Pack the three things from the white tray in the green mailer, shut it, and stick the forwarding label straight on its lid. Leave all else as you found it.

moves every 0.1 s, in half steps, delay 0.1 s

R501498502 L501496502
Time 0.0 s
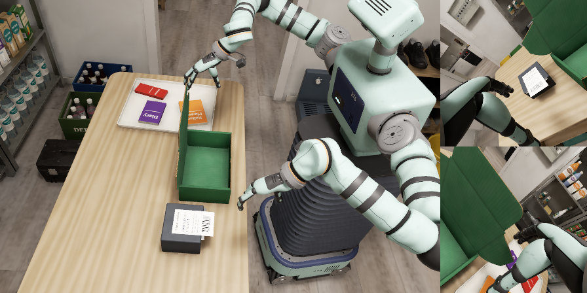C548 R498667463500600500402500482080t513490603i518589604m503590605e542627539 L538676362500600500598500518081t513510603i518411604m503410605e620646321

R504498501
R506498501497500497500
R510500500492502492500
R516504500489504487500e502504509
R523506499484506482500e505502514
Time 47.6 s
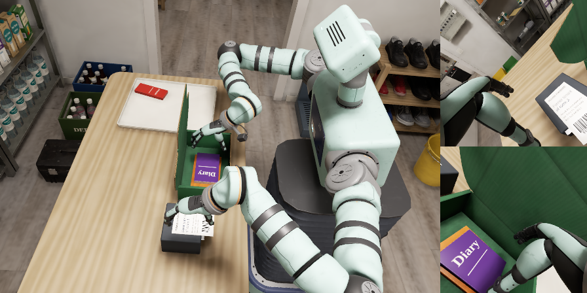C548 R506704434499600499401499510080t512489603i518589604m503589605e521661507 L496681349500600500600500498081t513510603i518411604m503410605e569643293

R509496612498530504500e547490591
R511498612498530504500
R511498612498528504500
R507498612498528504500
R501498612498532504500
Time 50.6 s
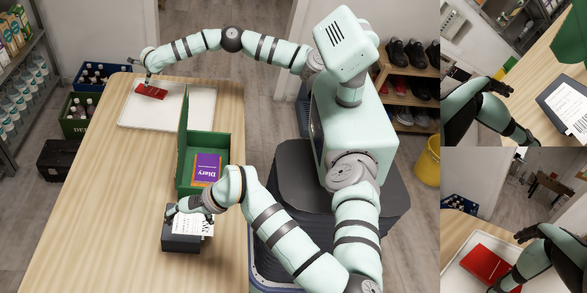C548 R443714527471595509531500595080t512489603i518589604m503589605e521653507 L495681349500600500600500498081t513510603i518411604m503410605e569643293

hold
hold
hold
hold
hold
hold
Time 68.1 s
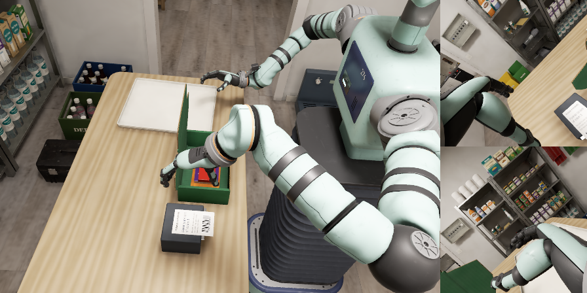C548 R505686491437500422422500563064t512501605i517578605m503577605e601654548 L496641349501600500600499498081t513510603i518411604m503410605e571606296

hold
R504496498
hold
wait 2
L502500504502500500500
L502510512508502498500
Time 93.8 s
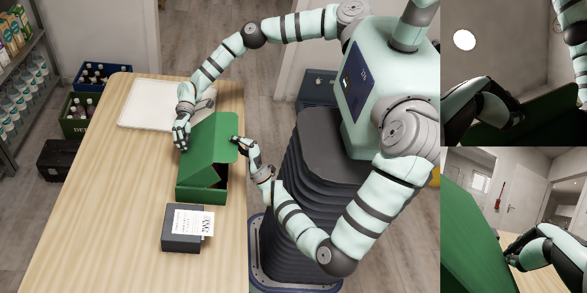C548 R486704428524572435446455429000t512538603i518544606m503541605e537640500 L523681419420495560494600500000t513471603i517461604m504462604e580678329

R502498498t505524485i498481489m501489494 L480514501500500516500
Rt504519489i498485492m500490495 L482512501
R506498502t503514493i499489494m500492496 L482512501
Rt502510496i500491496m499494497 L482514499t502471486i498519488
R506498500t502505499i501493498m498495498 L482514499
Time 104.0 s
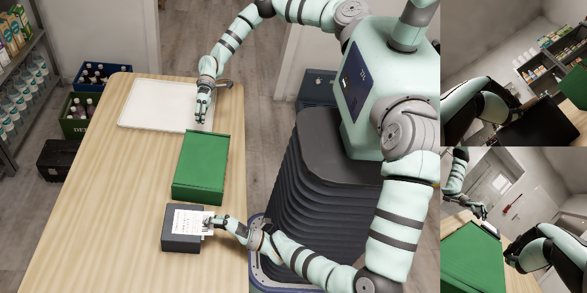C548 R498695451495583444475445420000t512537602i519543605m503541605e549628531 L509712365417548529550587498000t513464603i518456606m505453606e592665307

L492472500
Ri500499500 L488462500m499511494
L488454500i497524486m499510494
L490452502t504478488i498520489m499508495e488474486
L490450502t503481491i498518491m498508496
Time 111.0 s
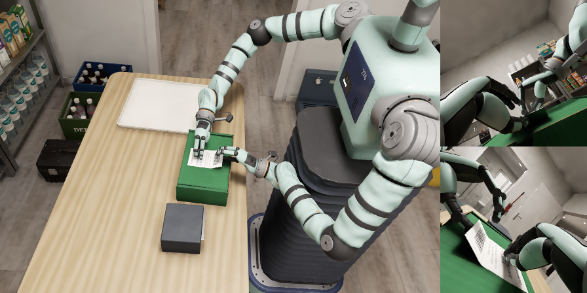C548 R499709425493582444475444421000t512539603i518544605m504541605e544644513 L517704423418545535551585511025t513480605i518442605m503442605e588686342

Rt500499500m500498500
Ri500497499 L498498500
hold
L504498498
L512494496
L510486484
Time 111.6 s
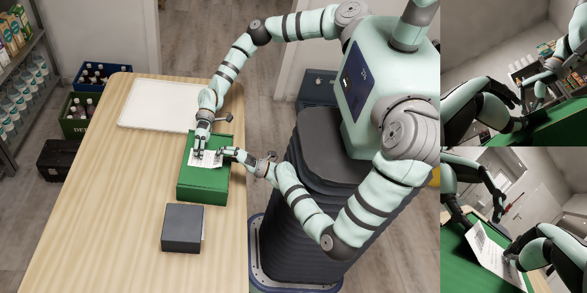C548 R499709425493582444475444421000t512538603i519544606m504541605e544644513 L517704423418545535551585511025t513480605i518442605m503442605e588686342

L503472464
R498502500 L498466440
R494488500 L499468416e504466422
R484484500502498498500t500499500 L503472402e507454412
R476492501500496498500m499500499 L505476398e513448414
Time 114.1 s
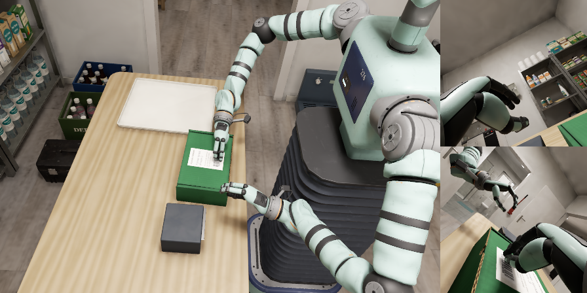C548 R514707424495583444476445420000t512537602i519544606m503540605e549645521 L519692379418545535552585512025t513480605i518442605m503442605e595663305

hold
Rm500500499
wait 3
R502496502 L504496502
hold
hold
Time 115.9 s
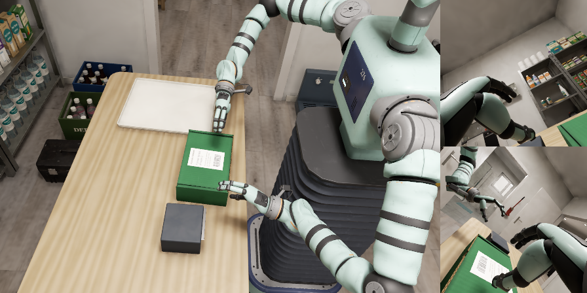C548 R514690446495583444476445420061t512502604i518576606m504575606e555626538 L519692379418545535552585511060t513497605i518425606m503425605e595663305

R500486580
R500488560
R501492540
R501496520
hold
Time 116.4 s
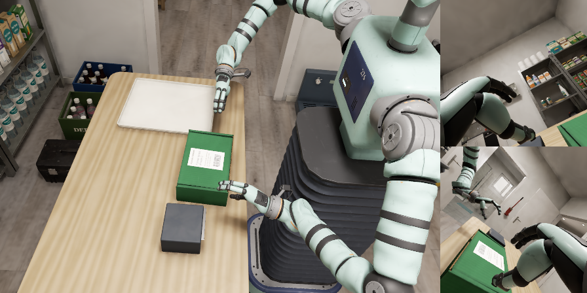C548 R514688461495583444476445420059t513503604i518576605m504575606e561621543 L519692379418545535552585511060t513497605i518425606m503425605e595663305

hold
hold
hold
hold
hold
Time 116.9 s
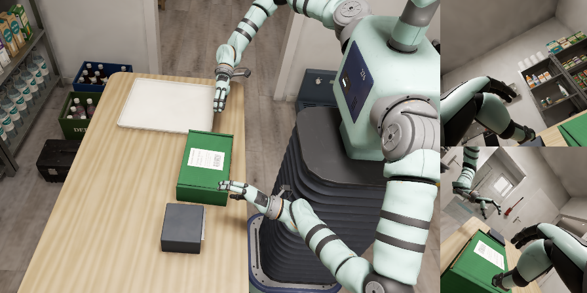C548 R514688461495583444476445420059t513503604i518576605m504575606e561621543 L519692379418545535552585511060t513497605i518425606m503425605e595663305

hold
hold
hold
hold
hold
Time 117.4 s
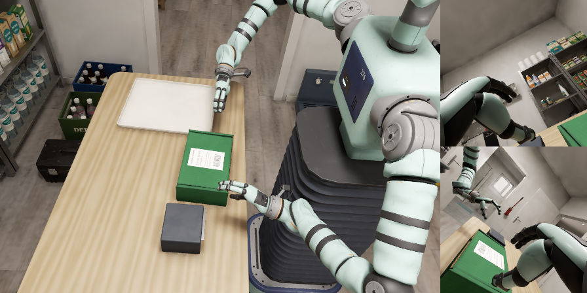C548 R514688461495583444476445420059t513503604i518576605m504575606e561621543 L519692379418545535552585511060t513497605i518425606m503425605e595663305

done
